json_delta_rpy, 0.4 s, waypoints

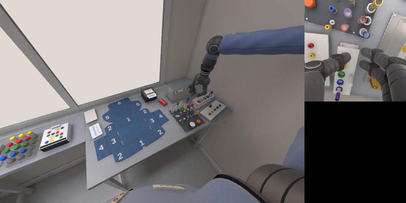R 695 -449 141, 4 -1 -100, 86 52 2, 18, tips 0 -21 177, 15 20 178, -15 20 178. Base. Camera 137 -20 667, 70 -10 -71, -14 -99 0

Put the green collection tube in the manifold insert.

{"arm": {"position": {"x": -36.8, "y": 150.1, "z": -9.6}, "rotation": {"roll": 0.7, "pitch": 1.8, "yaw": 17.4}, "thumb": {"thumb_x": 0.0, "thumb_y": -0.1, "thumb_z": 0.0}, "index": {"index_x": 0.0, "index_y": 0.2, "index_z": 0.1}, "middle": {"middle_x": 0.0, "middle_y": 0.2, "middle_z": 0.0}}, "base": {"forward": 0.0, "left": 0.1, "turn_left": 0.0}}
